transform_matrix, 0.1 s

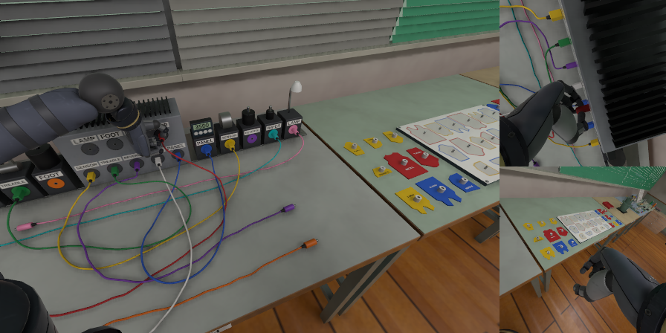R 428 -382 1090, 9 25 -97, 94 -34 0, 13, tips 15 27 125, 15 67 126, 7 43 74, -10 40 66, -22 39 60. L 537 430 925, 81 -27 -52, 41 -36 84, 1, tips 14 -36 105, 18 -59 107, 6 -45 62, -10 -43 56, -22 -42 51. Base. Head 20 43. Camera 126 27 1296, 69 25 -67, 34 -94 0
right matrix: 0.333 0.939 0.086 0.428 0.907 -0.343 0.245 -0.382 0.260 -0.004 -0.966 1.090; gripper: 0.013; thumb: 0.015 0.027 0.125; index: 0.015 0.067 0.126; middle: 0.007 0.043 0.074; ring: -0.010 0.040 0.066; little: -0.022 0.039 0.060
left matrix: 0.411 0.414 0.812 0.537 0.893 -0.360 -0.269 0.430 0.181 0.836 -0.517 0.925; gripper: 0.001; thumb: 0.014 -0.036 0.105; index: 0.018 -0.059 0.107; middle: 0.006 -0.045 0.062; ring: -0.010 -0.043 0.056; little: -0.022 -0.042 0.051
base: 0.000 0.000 0.000
head: 0.349 0.742

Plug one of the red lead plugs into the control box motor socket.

right matrix: 0.333 0.939 0.084 0.430 0.907 -0.343 0.244 -0.381 0.258 -0.005 -0.966 1.090; thumb: 0.015 0.028 0.124; index: 0.015 0.066 0.125; little: -0.021 0.039 0.060
left matrix: 0.414 0.409 0.813 0.539 0.892 -0.361 -0.272 0.431 0.183 0.838 -0.515 0.925; thumb: 0.014 -0.035 0.104; index: 0.018 -0.059 0.108; little: -0.021 -0.041 0.051
